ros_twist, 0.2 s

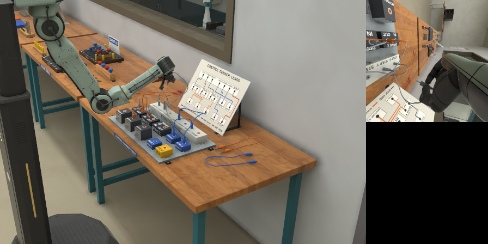R 690 71 239, 75 27 -61, -31 95 5, 0, tips 24 42 129, 25 66 131, 8 54 75, -13 52 67. Base. Camera -429 -1843 1078, 48 76 -44, 85 -53 1

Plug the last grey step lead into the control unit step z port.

twist: {linear: {x: -0.002, y: -0.043, z: -0.129}, angular: {x: -0.03, y: -0.41, z: 0.18}}
gripper: {position: 0.000}
thumb: {thumb_x: 0.000, thumb_y: 0.000, thumb_z: 0.000}
index: {index_x: 0.000, index_y: 0.000, index_z: 0.000}
middle: {middle_x: 0.000, middle_y: 0.000, middle_z: 0.000}
ring: {ring_x: 0.000, ring_y: 0.000, ring_z: 0.000}
cmd_vel: {linear: {x: 0.000, y: 0.000}, angular: {z: 0.00}}
